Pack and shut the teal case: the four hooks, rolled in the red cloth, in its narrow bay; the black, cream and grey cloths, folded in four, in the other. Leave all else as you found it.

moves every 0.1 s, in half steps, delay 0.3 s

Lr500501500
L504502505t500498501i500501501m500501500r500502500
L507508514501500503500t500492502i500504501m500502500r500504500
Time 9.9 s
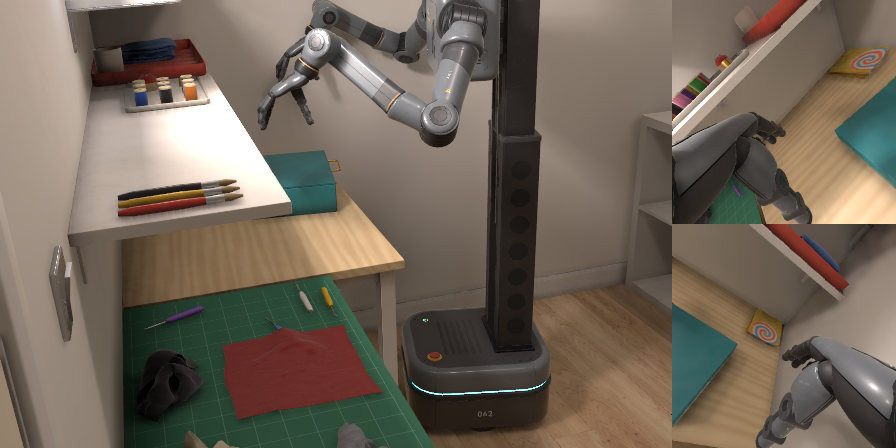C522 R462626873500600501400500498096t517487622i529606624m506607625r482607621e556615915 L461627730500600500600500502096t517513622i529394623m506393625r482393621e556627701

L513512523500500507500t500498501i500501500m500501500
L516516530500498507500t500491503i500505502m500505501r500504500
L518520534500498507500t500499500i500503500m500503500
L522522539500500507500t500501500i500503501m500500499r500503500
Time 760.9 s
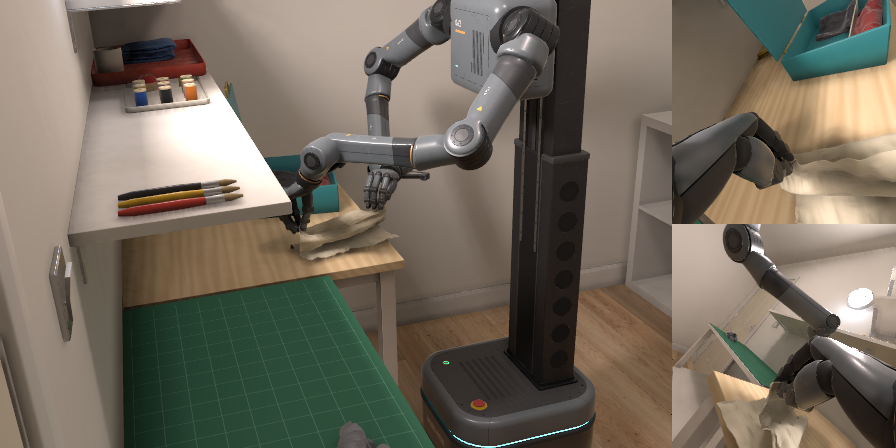C522 R519684718471567432474426438000t515546621i524555624m506554623r487550621e529613832 L467686695507600495581491441000t516457622i524445625m506446623r487451621e567627654

hold
hold
R500496500507500497500 L500498500500502500500
R498494499513498494500 L500496500
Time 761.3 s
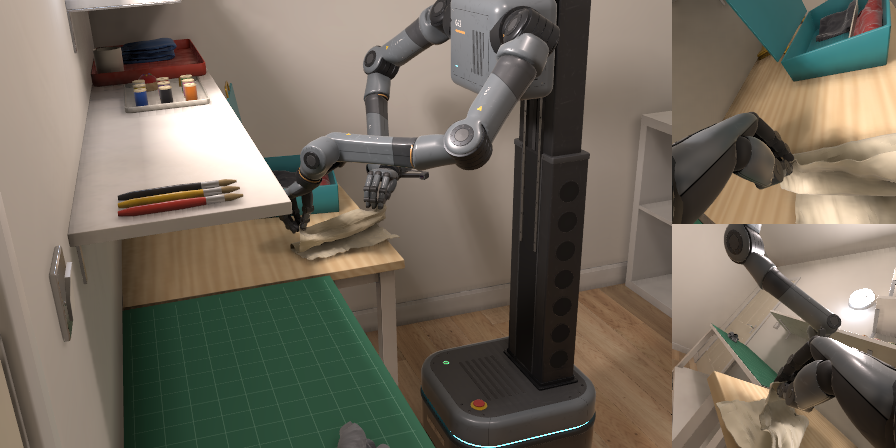C522 R519684718472567431475426438000t515546621i524554624m506554623r487550621e529612832 L467686695507600495581491441000t516457622i524445625m506446623r487451621e566627654

R498494499519498493500 L501494503
R500494500524496492500 L499494504502502501500
R499490502528496490500m500495498 L498494506
R498490503528496490500 L498492506501504503500
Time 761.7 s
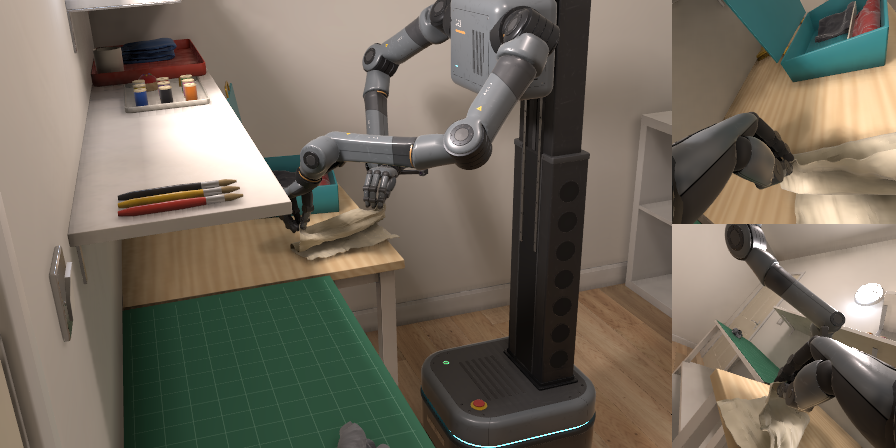C522 R519683719474572436473431433000t515546621i524555624m506554623r487550621e529611833 L467685695507600495580491441000t516457622i524445625m506446623r487451621e566626654

R498490503529496488500e496480509 L499490509501504503500
R499488502531496490500i499485494e483472501 L499490509502504501500
R498488503531496490500e464456486 L499490509502504501500
R497490505529496488500e446438469 L498488511502504501500
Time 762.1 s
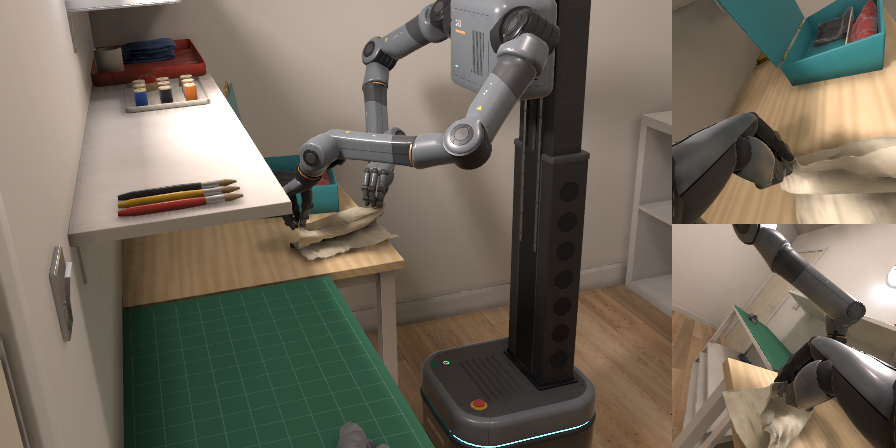C522 R519682720482586452471449419000t515547621i524555624m506554623r487550621e528606836 L467684697505600495579493439000t516457622i524445625m506446623r487451621e566626654

R496490507528496490500e442428461 L498488511502504501500
R496490507527496492500r500499500e450432459 L497488512502504504500
R497488508522498493500e461438464 L497488512502504504500
R498488511516498494500 L498488513502504501500
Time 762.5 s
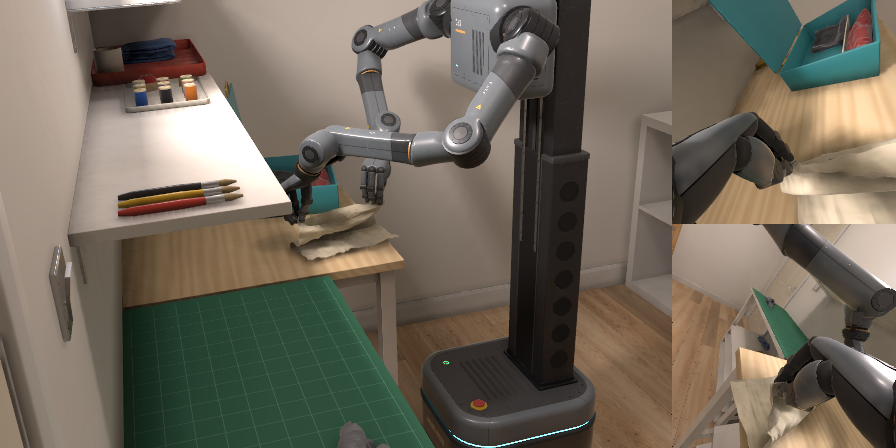C522 R519679721491596472471470409000t515547621i524554625m506554623r487550621e521597833 L466681699505600496577494436000t516457622i524445625m506446623r487451621e566626654

R498488513512498496500 L497486515502504501500
R499486516509496497500 L496486517502504501500
R497484519508496498500 L494484523502506501500
R497482522508496498500 L495482526502506501500
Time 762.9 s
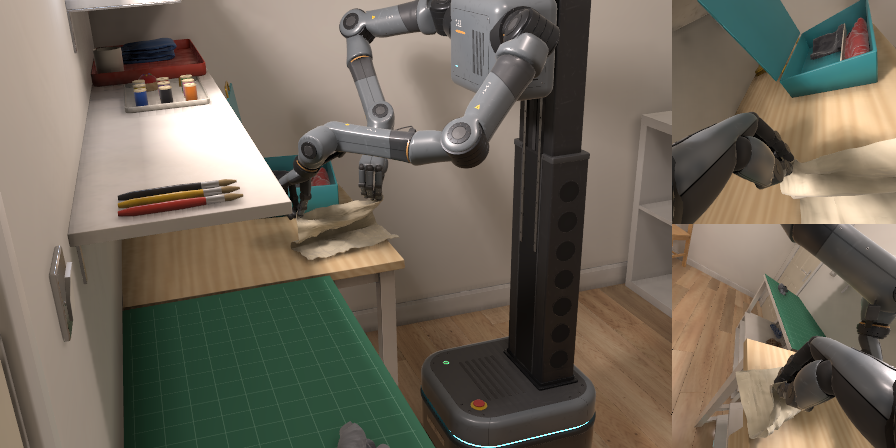C522 R519677723496599486473486405000t515547621i524554625m506554623r487549621e512584826 L466679702503600498575496434000t516457622i524445625m506446623r487451621e565625654

R498482525508494498500 L495480526501506503500
R498482525507496497500 L492480526501506503500
R497482527506498499500 L493482529502506501500
R496486528504496498500 L492484530502506501500
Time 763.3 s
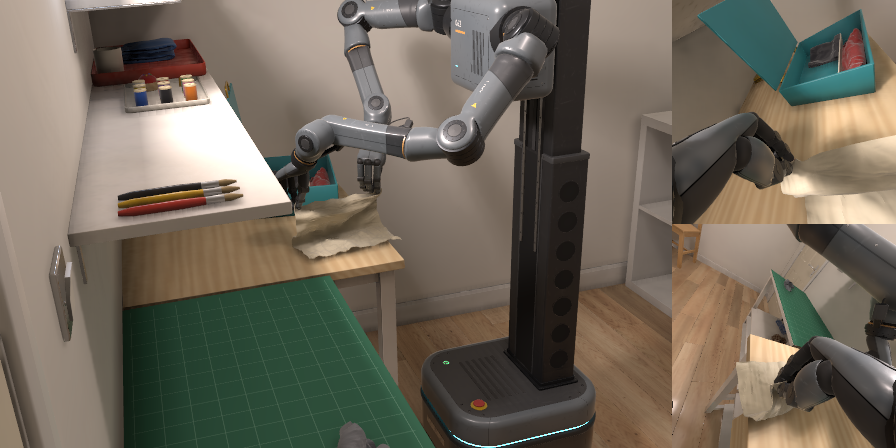C522 R518673728498600492476492403000t515547621i524554625m506554623r487549621e511575825 L465675707502600499572498431000t516457622i524445625m506446623r487451621e563624656

R496490528 L493488529502506501500
R498494525503498499500 L494492527
R498496525 L493496529500504500500
R498500525 L494500527
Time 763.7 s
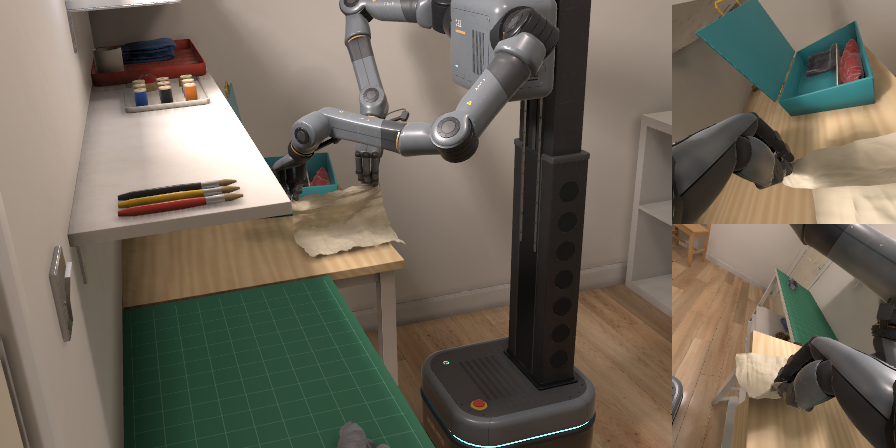C522 R517670734499600496478496402000t515547621i524555625m506554623r487549621e513568828 L463671713500600500569499428000t516457622i524445625m506446623r487451621e560623658

R498502525 L494502527501504503500
R497502527 L493502529
R497504527 L493502532500502500500
R497506527 L493504532500504500500
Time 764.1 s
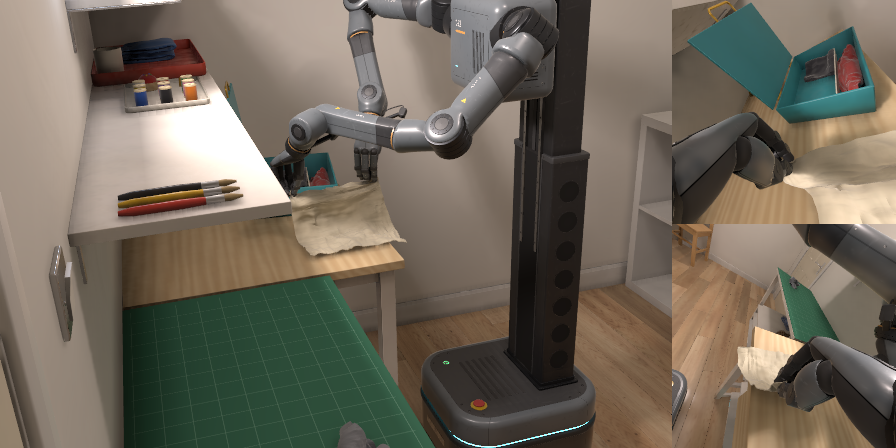C522 R517670740499600497479497402000t515547621i524555625m506554623r487549621e516566833 L461671720500600500567500426000t516457622i524445625m506446623r487451621e557622662

R497504527 L492504530
R497504527 L493504532500502500500
R498506525 L493506532500504500500
R498506525 L493506532
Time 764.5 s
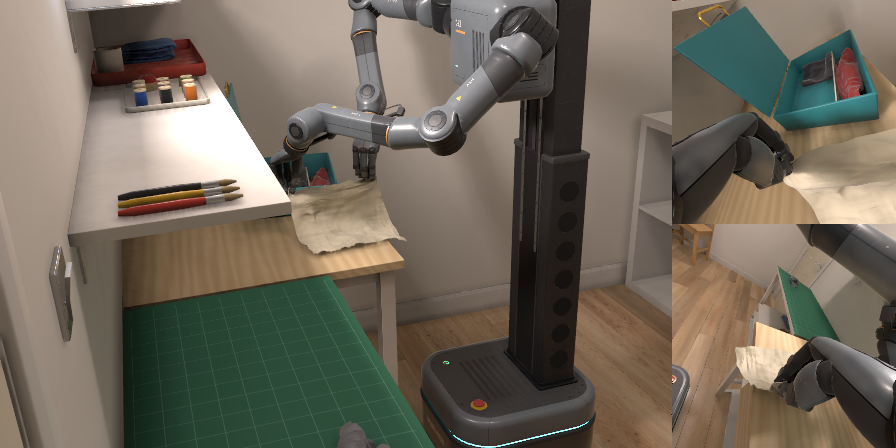C522 R516670746499600497479497402000t515547621i524555625m506554623r487549621e520566838 L460672726500600500565500424000t516457622i524445625m506446623r487451621e554621667

R498506525 L493504532
R496506524 L494506527500502500500
R497506522 L494506527
R497506522 L495506526499502502500
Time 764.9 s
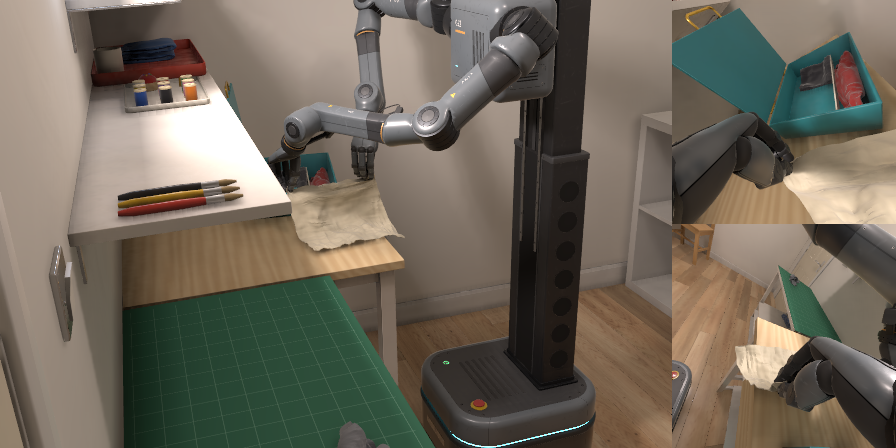C522 R515672751499600497479497402000t515547621i524555625m506554623r487549621e524566842 L458673734500600500563500423000t516457622i524445625m506446623r487451621e551620672

R498508521 L494506523499502502500
R498506518 L494506523502502501500
R499506516 L496506521
R498506513 L496506517
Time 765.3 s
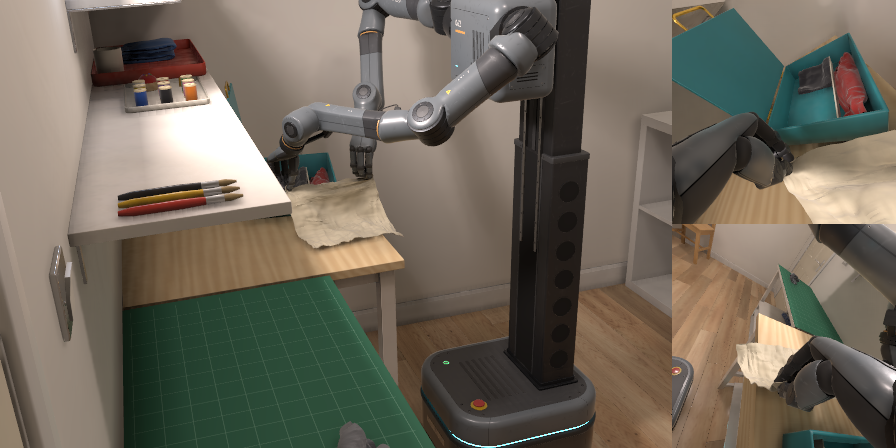C522 R513673756499600497479497402000t515547621i524555625m506554623r487549621e528567846 L457675739500600499562499422000t516457622i524445625m506446623r487451621e549619678

R499506512 L497506512
R499504509 L498504511
L498502506
L499500502
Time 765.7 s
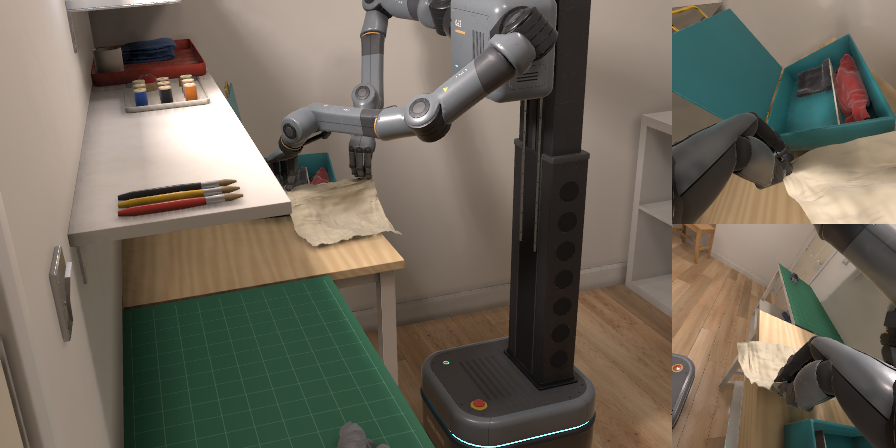C522 R513674759499600497479497402000t515547621i524555625m506554623r487549621e531568848 L456676744500600500562500421000t516457622i524445625m506446623r487451621e548618682

hold
hold
R503498495501498498500 L503498492
R507496490501496498500 L508496484503500502500
R509496487503494499500 L511494476507500504500
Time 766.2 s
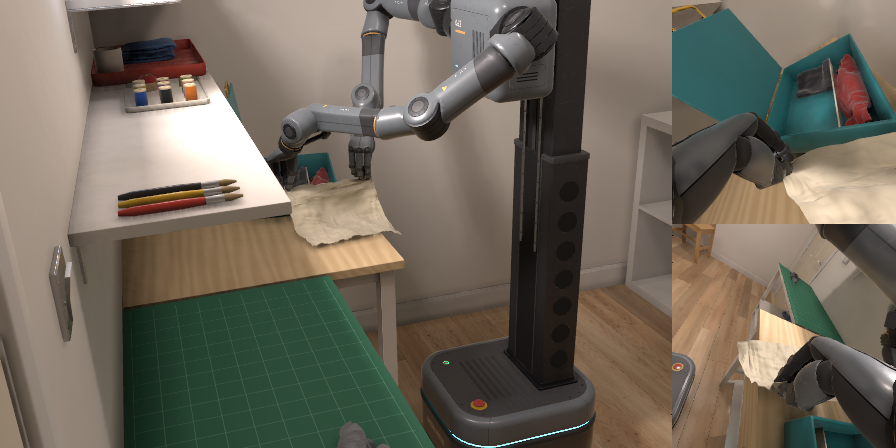C522 R513675760499600497479497402000t515547621i524555625m506554623r487549621e532569849 L456677745500600500562500421000t516457622i524445625m506446623r487451621e547617684

R509494482506492499500 L513494470506498506500e520516456
R510494478506492499500 L515494467506498506500e524518453
R512494479506490499500 L516494465508498506500
R514494478506488499500 L516494465510498507500
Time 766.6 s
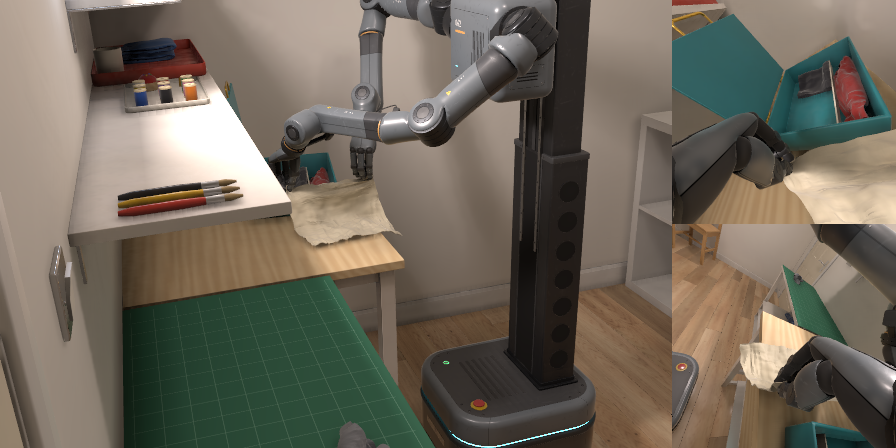C522 R514674758500600498482498402000t515547621i524555625m506554623r487549621e529567847 L457676741498600503562504422000t516457622i524445625m506446623r487451621e549620679

R513496477507488500500 L516494465510498507500
R511498476508490498500 L514496464510498507500
R510498478508490498500 L512498467510498507500
R510498478507488500500 L512500472507498507500
